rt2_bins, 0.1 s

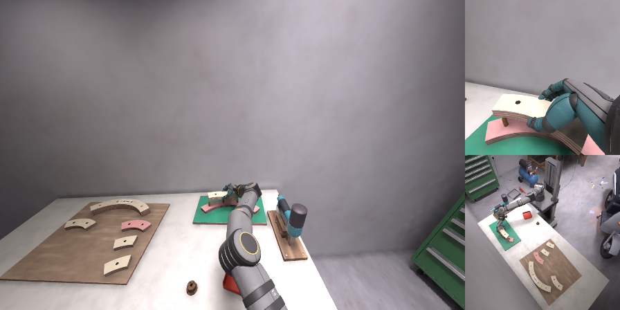R 701 152 106, 11 70 -70, 99 -9 6, 38, tips 13 15 104, 18 65 105, 4 65 105. Base. Camera 32 153 670, 90 -6 -44, -7 -100 0

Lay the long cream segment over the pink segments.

0 131 121 123 128 128 129 183 128 128 128 128 128 128 128 128 128 128 128 128
